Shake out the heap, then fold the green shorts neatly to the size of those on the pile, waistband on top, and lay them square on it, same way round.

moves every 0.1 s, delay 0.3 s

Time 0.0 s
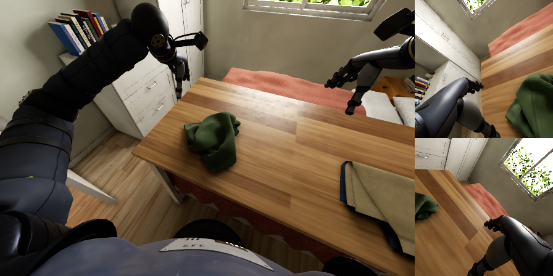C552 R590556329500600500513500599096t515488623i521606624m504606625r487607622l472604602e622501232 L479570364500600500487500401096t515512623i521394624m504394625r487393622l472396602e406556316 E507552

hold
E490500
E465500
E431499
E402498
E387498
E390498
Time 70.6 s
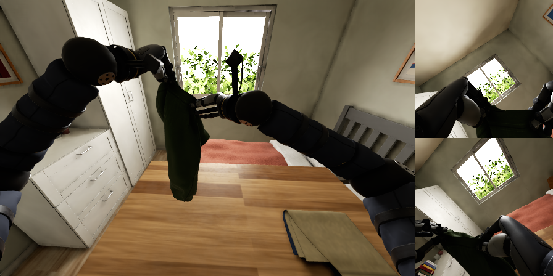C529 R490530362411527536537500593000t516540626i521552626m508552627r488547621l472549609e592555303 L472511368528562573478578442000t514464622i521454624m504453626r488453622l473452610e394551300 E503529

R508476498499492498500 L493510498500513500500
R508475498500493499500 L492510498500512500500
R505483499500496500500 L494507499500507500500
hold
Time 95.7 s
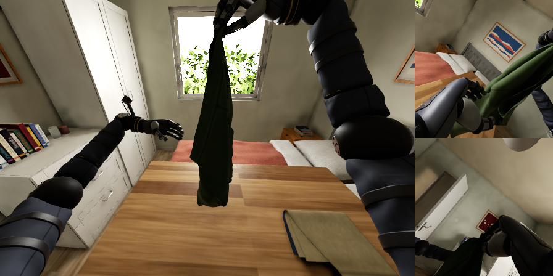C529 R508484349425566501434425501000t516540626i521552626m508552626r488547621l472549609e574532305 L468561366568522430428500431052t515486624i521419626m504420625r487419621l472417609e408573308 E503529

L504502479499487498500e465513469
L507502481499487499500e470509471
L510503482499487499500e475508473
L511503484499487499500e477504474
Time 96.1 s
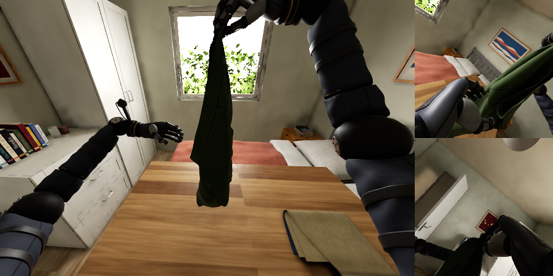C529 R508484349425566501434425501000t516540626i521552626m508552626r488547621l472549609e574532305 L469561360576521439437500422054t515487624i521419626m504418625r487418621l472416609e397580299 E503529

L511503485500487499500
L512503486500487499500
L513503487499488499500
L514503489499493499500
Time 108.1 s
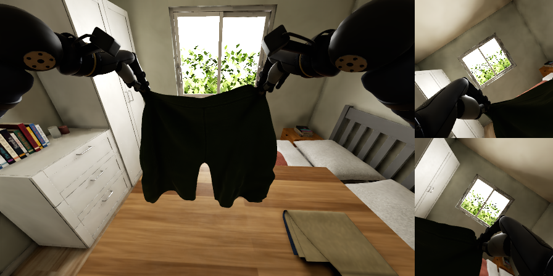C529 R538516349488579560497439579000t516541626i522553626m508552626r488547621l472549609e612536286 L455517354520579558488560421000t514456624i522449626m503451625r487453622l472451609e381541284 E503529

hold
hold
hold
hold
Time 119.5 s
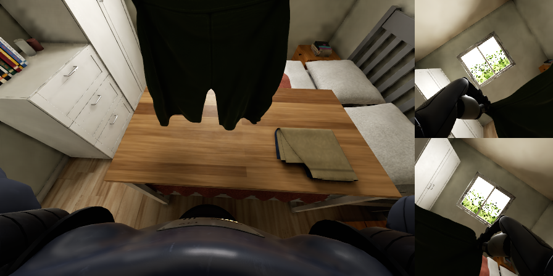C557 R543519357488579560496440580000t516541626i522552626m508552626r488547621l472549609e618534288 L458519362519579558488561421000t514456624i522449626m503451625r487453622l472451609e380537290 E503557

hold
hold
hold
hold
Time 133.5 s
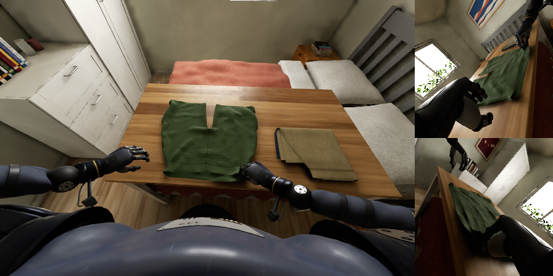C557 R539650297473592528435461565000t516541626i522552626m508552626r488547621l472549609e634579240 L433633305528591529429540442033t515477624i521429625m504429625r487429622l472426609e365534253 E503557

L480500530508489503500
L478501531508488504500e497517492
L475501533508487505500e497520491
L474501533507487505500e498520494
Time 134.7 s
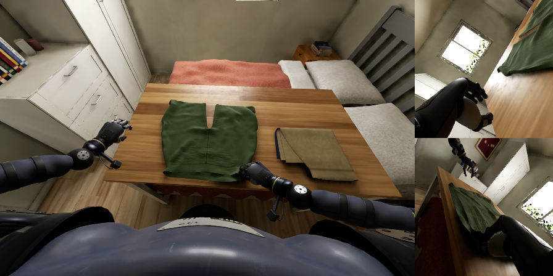C557 R539650297473592528435461565000t516541626i522552626m508552626r488547621l472549609e634579240 L403635346488581557458548423033t515477624i521429625m504429625r487428622l472426609e363558248 E503557

L497507529494492502500
L503507529494495501500
L509507528493497500500
L513506527491498499500
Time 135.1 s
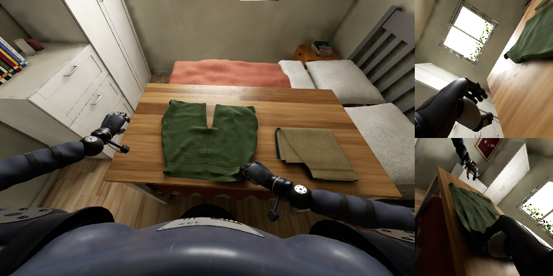C557 R540650297473592528435461565000t516541626i522552626m508552626r488547621l472549609e634578240 L396639359475583551469543415033t515477624i521429625m504429625r487428622l472426609e365568254 E503557

L517504525491500498500e513512526
L520503523491501497500e514510526
R500500499 L523503522491502496500e514507526
L525500521491504495500e515505527
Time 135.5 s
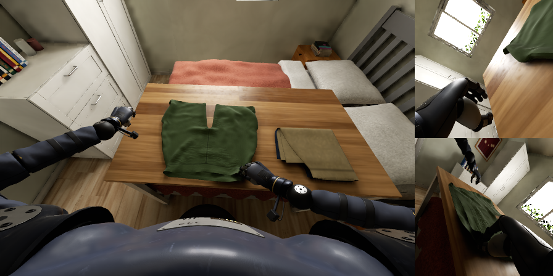C557 R540650297473592528435461565000t516541626i522552626m508552626r488547621l472549609e634578240 L400642371473588539474533409033t515477624i521429625m504429625r487428622l472426609e370576265 E503557

L528498519491505494500e515502526
L530494518492506494500e515499526
L532491517493507495500e516498525
L532489516494508495500
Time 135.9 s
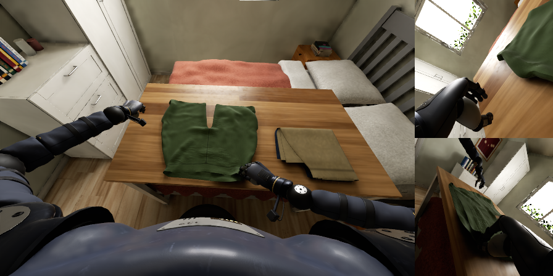C557 R539650297473592528435461565000t516541626i522552626m508552626r488547621l472549609e634578239 L410644381479594528473521406033t515477624i521429625m504429625r487428622l472426609e377579277 E503557

L532486515495508494500
L531484514496508494500
L530483512497509495500e513492519
L528483511498508496500e512490518
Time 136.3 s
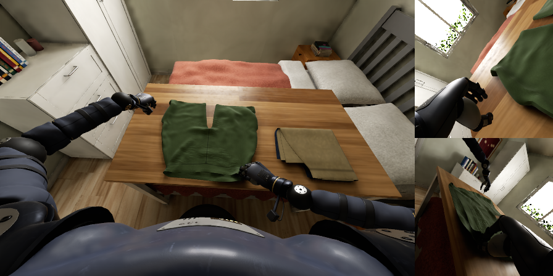C557 R539650297473592528435461565000t516541626i522552626m508552626r488547621l472549609e634579239 L424641388490598518464513408033t515477624i521429625m504429625r487428622l472426609e384578288 E503557

L525482510498507496500e511491515
L523483508499507496500e510493512
L520485507500506496500e509493511
L517487506500505497500e508494509
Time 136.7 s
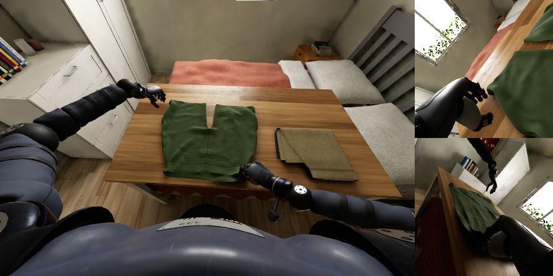C557 R539650297473592528435461565000t516541626i522552626m508552626r488547621l472549609e634579239 L437633394499599514454512412033t515477624i521429625m504429625r487428622l472426609e390575296 E503557

L514488504500505497500e506495507
L510491503500503498500e504495505
L507494502500502499500
L504497501
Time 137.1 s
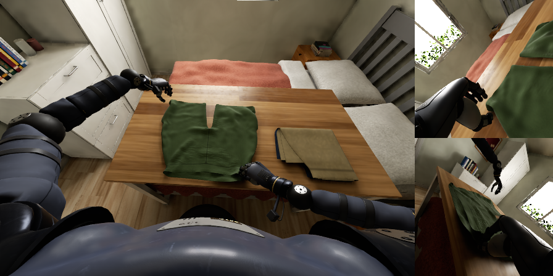C557 R539650297473592528435461565000t516541626i522552626m508552626r488547621l472549609e634579240 L447627397506599513446514417033t515477624i521429625m504429625r487428622l472426609e394572301 E503557

hold
L500499500
hold
hold
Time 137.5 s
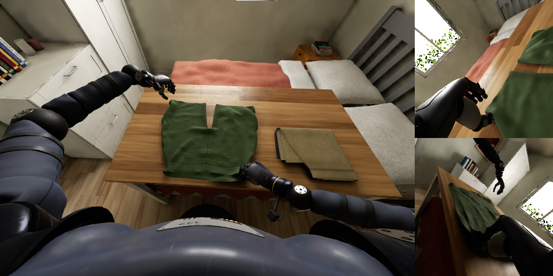C557 R539650297473592528435461565000t516541626i522552626m508552626r488547621l472549609e634579239 L450624398508599512443515419033t515477624i521429625m504429625r487428622l472426609e395571303 E503557

hold
R499500500500499500500 B500500499
L501500500 B500500498
L503500501500501500500 B500500496
R499500501 L504500501 B500500494
L505500501 B500500492
R498500501499499500500 L505500501 B500500491
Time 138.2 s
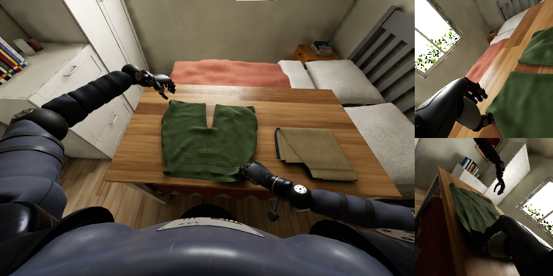C557 R539650297472592528434461564000t516541626i522552626m508552626r488547621l472549609e634579240 L450624398508599512444515419033t515477624i521429625m504429625r487428622l472426609e395571303 E503557

R497499501500498500500 L504499501500501500500 B500500490
R495499502500498500500 L503499501 B500500489
R495500502500498500500 L504499501 B500500488
R494500503500498500500 L504500500 B500500487
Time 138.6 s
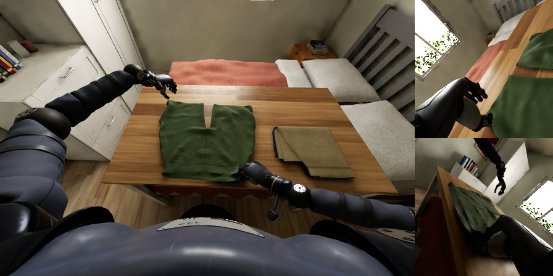C557 R538650297472592527434461564000t516541626i522552626m508552626r488547621l472549609e634579241 L452624398508599512443515419033t515477624i521429625m504429625r487428622l472426609e397571304 E503557

R494500503500497500500 L504500500500501500500 B500500485
R493500503500497500500e498501512 L504500501 B500500484
R493500503500497500500 L504500501 B500500483
R492499504500497500500 L503500501 B500500482
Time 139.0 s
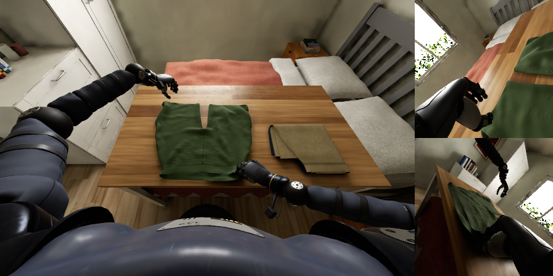C557 R536650298471592526432461562000t516541626i522552626m508552626r488547621l472549609e633580243 L454624399508599512442515420033t515477624i521429625m504429625r487428622l472426609e398571305 E503557

R491500504500497500500 L503500501500501500500 B500500481
R490500503500496500500 L503500500 B500500480
R490500503500496500500 L503500500 B500500479
R489499504500496500500 L503500500 B500500478
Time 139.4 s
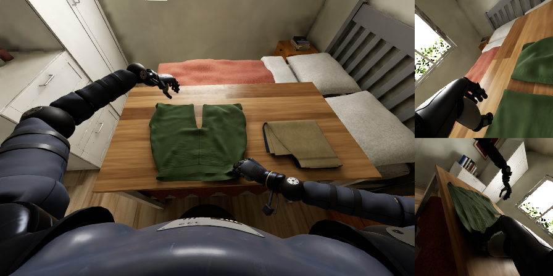C557 R533650300470592525429461559000t516541626i522552626m508552626r488547621l472549609e632581248 L455624399509599512441515420033t515477624i521429625m504429625r487428622l472426609e399571305 E503557

R489499504500496500500 L502499500 B500500478
R488500504500495500500 L502499500 B500500477
R488500504500495499500 L501500500500501500500 B500500477
R487500504500496500500 L501500501 B500500476
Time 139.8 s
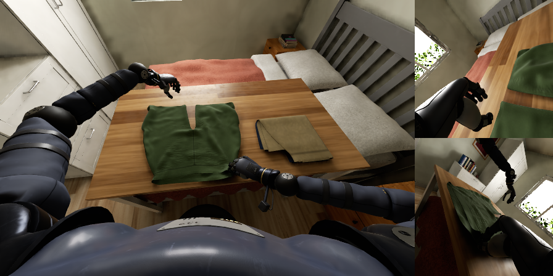C557 R528650302469592523426461555000t516541626i522552626m508552626r488547621l472549609e630583253 L457624399509599512441515421033t515477624i521429625m504429625r487428622l472426609e400571306 E503557

R487500504500496500500 L501500500 B500500476
R487499503500495500500 L502500500 B500500476
R486499503500495500500 B500500476
R486500503499495500500 B500500476
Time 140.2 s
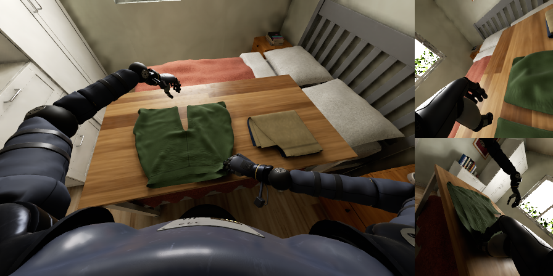C557 R522650303467592521423461550000t516541626i522552626m508552626r488547621l472549609e628584260 L457624400509599512440515421033t515477624i521429625m504429625r487428622l472426609e400571306 E503557

R486500502500495500500 B500500476
R486500502500495500500 B500500476
R486500502500495500500 B500500475
R486499502500495500500 B500500476
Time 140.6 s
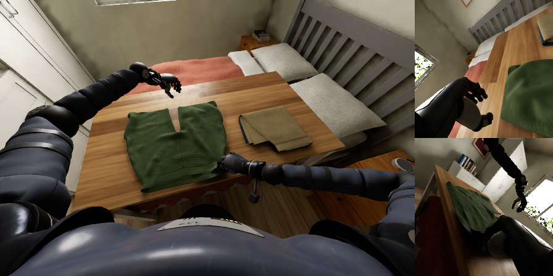C557 R516650305466592518419461544000t516541626i522552626m508552626r488547621l472549609e624584268 L458624400509599512440515421033t515477624i521429625m504429625r487428622l472426609e401571307 E503557

R486500501500495500500 B500500477
R486499501500495500500 L499499499 B500500478
R486499501500495500500 L498499499 B500500478
R487500501500495500500 B500500478
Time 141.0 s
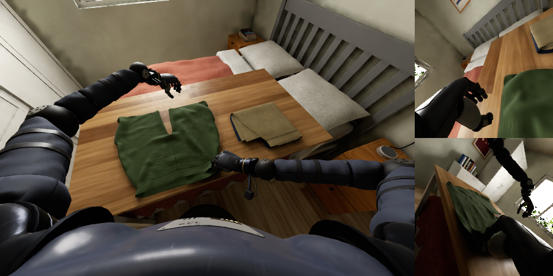C557 R510650306464592516416461538000t516541626i522552626m508552626r488547621l472549609e620584275 L458624400509599512440515421033t515477624i521429625m504429625r487428622l472426609e401571307 E503557

R487500500500496500500 L499500500 B500500479
R487499501500496500500 L498500499 B500500480
R488500500500496499500 L497500499500499500500 B500500481
R488500500500496500500 L497500499 B500500482
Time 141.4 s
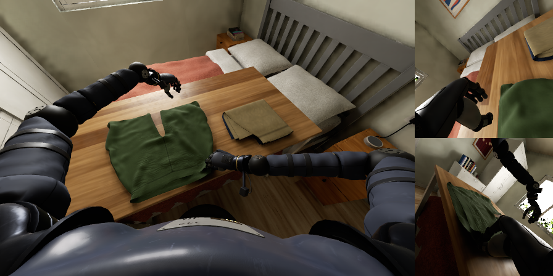C557 R504650306463592513413461531000t516541626i522552626m508552626r488547621l472549609e615584282 L457623400509599512440515421033t515477624i521429625m504429625r487428622l472426609e400571306 E503557

R488500500500496500500 L498500499 B500500483
R489500500500496500500 L498500499 B500500484
R490499499500496500500 L497500499 B500500485
R491499499500497500500 L497500499500499500500 B500500486
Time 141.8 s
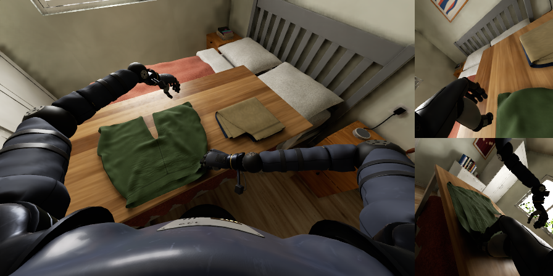C557 R498650306463592511412461526000t516541626i522552626m508552626r488547621l472549609e611583288 L456623399509599512441515421033t515477624i521429625m504429625r487428622l472426609e400571306 E503557

R491500500500497500500 L497499499 B500500488
R492500499500497500500 L496499499 B500500489
R492500499500497500500 L496500499 B500500490
R493500499 L496500499500499500500 B500500491
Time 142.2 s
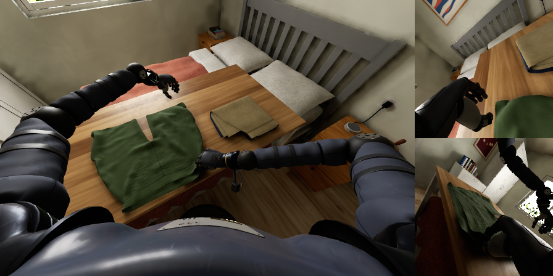C557 R494650306462592509410461521000t516541626i522552626m508552626r488547621l472549609e606582292 L455624399509599512441515420033t515477624i521429625m504429625r487428622l472426609e399571305 E503557

R494500499500498500500 L496500499 B500500493
R495500499500498500500 L496500499 B500500495
R496500500500498500500 L496500498 B500500496
R496500500 L496500498500499500500
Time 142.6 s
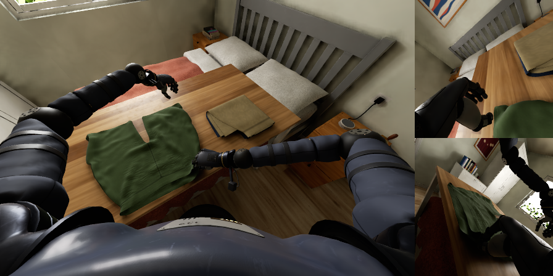C557 R490650306462592508410461518000t516541626i522552626m508552626r488547621l472549609e603582295 L453624399508599512442515420033t515477624i521429625m504429625r487428622l472426609e398571304 E503557

R497500499500499500500 L496500499
R498500499 L496500499
R498500500 L496500499500499500500
hold
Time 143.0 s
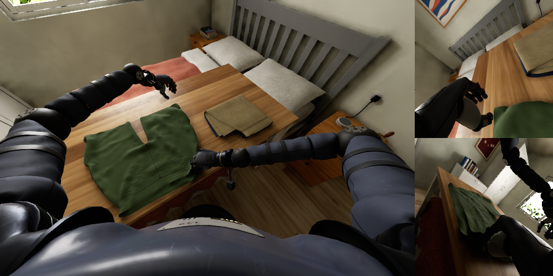C557 R488650306462592507409461515000t516541626i522552626m508552626r488547621l472549609e601581297 L452624398508599512443515419033t515477624i521429625m504429625r487428622l472426609e396571304 E503557

hold
hold
L500499500
R500499500e501500501 Le499502500
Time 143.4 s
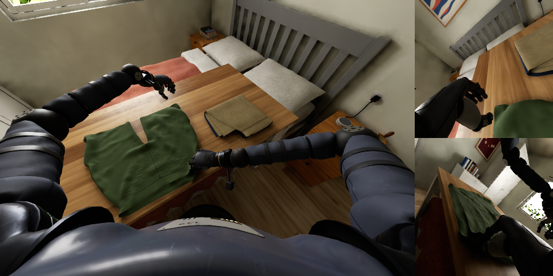C557 R487650305461592506409461515000t516541626i522552626m508552626r488547621l472549609e600581297 L450624398508599512444515419033t515477624i521429625m504429625r487428622l472426609e396571303 E503557

Re501501503 Le499504500
Re501502504 L500499500e498507500
R500499500e502502505 Le498508500
Re502502505 Le497510501
Re502503506 Le498511501
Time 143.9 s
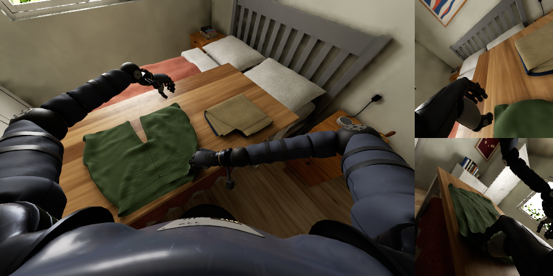C557 R487648305461592507409461515000t516541626i522552626m508552626r488547621l472549609e600580298 L450621398508599512444515419033t515477624i521429625m504429625r487428622l472426609e395570303 E503557

Re501503505 Le498511501
Re501502505 Le498510500
Re501502504 L500500500e499509500
R500501499e500502503 Le499508500
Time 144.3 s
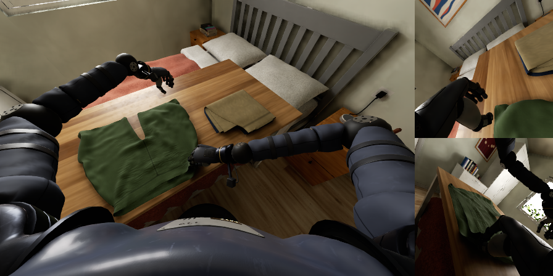C557 R487640306461592507409461515000t516541626i522552626m508552626r488547621l472549609e601573300 L450613398508599512444515419033t515477624i521429625m504429625r487428622l472426609e394566303 E503557

hold
Re500501501 Le500503500
hold
R500500500
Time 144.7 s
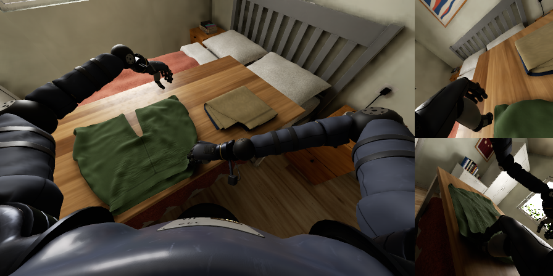C557 R487634305462592506409461515000t516541626i522552626m508552626r488547621l472549609e602568301 L450607398508599512444515419033t515477624i521429625m504429625r487428622l472426609e394564303 E503557

hold
hold
E501500
E517500
E545500
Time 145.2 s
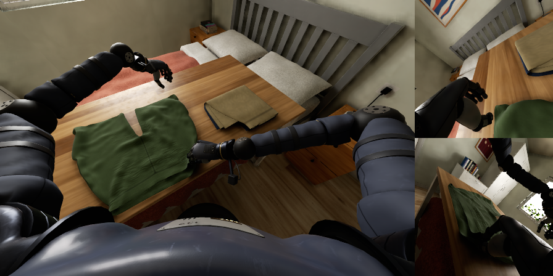C557 R487633305462592506409461515000t516541626i522552626m508552626r488547621l472549609e602567301 L450606398508599512444515419033t515477624i521429625m504429625r487428622l472426609e394564303 E503557

E576500
E594500
E591500
E567500
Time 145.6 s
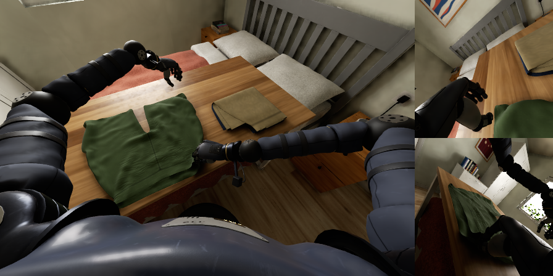C557 R495633306462592511411461525000t516541626i522552626m508552626r488547621l472549609e609567290 L468606402509599511435515425033t515477624i521429625m504429625r487428622l472426609e402564314 E509557

hold
hold
hold
hold
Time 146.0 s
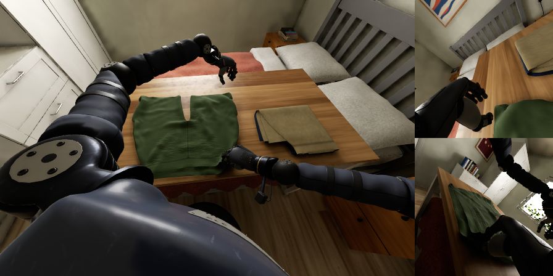C557 R522633304468592523426461554000t516541626i522552626m508552626r488547621l472549609e622567249 L530606403513599507413515453033t515477624i521429625m504429625r487428622l472426609e437564344 E530557

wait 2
L500501499t500501500i500498500m500499500r500499500l500499500
L504508498499502502500t500510500i500490500m500490500r500490500l501493500
L509516497498504504500t500514500i500485500m500486500r500487500l500486500
L513521497498505504500i500488500r500488500
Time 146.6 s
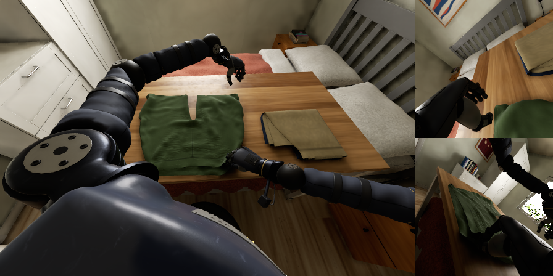C557 R524633303469592524427461557000t516541626i522552626m508552626r488547621l472549609e623567245 L535606402513599507412515456033t515477624i521429625m504429625r487428622l472426609e441564346 E531557

L514524496498505504500i500494500
L513525496498505505500
L512525496499505505500
L510523497499505504500
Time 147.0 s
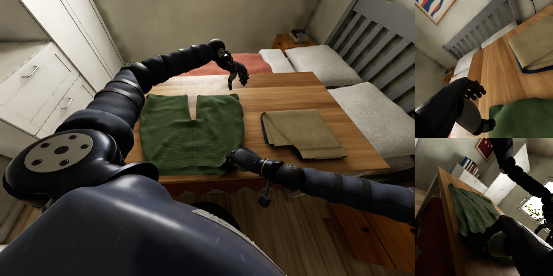C557 R524633303469592524427461557000t516541626i522552626m508552626r488547621l472549609e622567245 L539614401508600504409509460060t515490624i521415625m504416625r487415622l472413609e446566346 E531557

L507522498498505504500
L503520499
L501518499
L499516500
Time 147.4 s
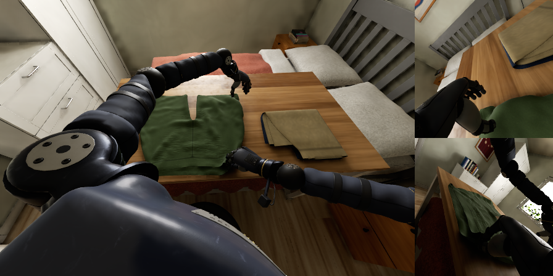C557 R524633303469592524427461557000t516541626i522552626m508552626r488547621l472549609e622567245 L544624399501600501405501468062t515492624i521415625m504415625r487414622l472412609e455570346 E531557

L499514500
L500513500
L501510500
L500506500
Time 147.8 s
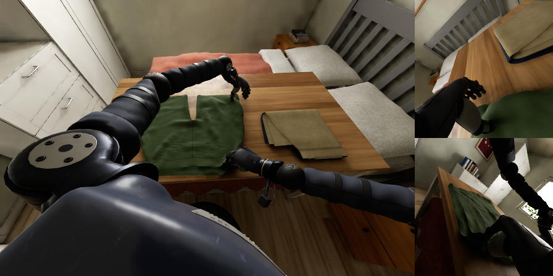C557 R524633303469592524427461557000t516541626i522552626m508552626r488547621l472549609e623567245 L544632399500600500405500469062t515492624i521415625m504415625r487414622l472412609e459574345 E531557

hold
hold
hold
Lt500495501i500504500m500504500r500504500l500505500
Lt500494500i500505500m500505500r500505500l500506500
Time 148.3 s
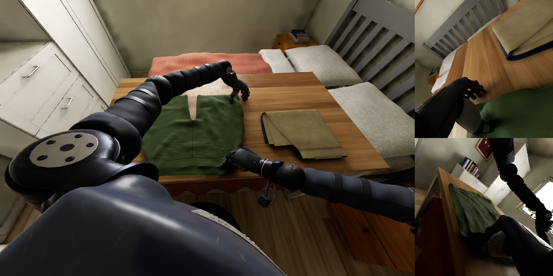C557 R524633303469592524427461556000t516541626i522552626m508552626r488547621l472549609e623567245 L544636399500600500405500469062t515492624i521415625m504415625r487414622l472412609e460576344 E531557

Lt500494500i500505500m500505500r500505500l500505500
Li500505500m500505500r500505500l500505500
Lt500495500i500505500m500505500r500505500l500505500
Li500505500m500505500r500505500l500505500
Lt500495500i500505500m500505500r500505500l500505500
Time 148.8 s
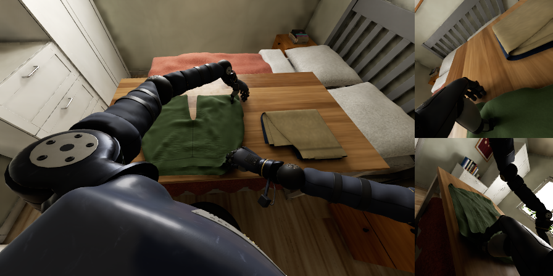C557 R524633303469592524427461557000t516541626i522552626m508552626r488547621l472549609e623567245 L544635399500600500405500469054t515488624i521419625m504419625r487419622l472418609e460575344 E531557

Lt500495500i500505500m500505500r500505500l500505500
Lt500495500i500505500m500505500r500505500l500505500
Lt500495500i500505500m500505500r500505500l500505500
Lt500495500i500505500m500505500r500505500l500505500
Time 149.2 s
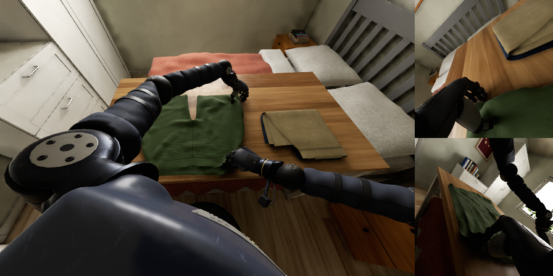C557 R524633303469592524427461557000t516541626i522552626m508552626r488547621l472549609e623567245 L544635399500600500405500469046t515486624i521425626m504425625r487425622l472424609e460575344 E531557

Lt500494500i500506500m500505500r500505500l501505500
Lt500494500i500506500m500505500r500505500l501505500
Lt500493500i500506500m500505500r500505500l500505500
Lt500493500i500506500m500505500r500505500l500505500
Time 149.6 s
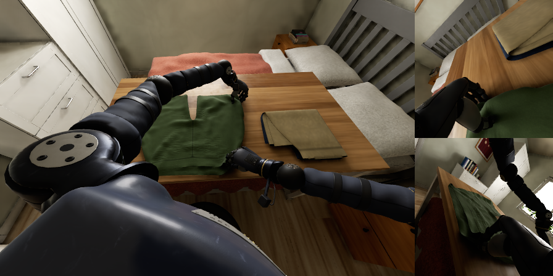C557 R524633303469592524427461556000t516541626i522552626m508552626r488547621l472549609e623567245 L544635399500600500405500469037t515484624i521432626m504432625r487431622l472431609e460575344 E531557

Lt500492500i500506500m500505500r500506500l500505500
Lt500492500i500506500m500505500r500506500l500505500
Lt500491500i500506500m500505500r500506500l500505500
Lt500490499i500506500m500505500r500506500l500505500
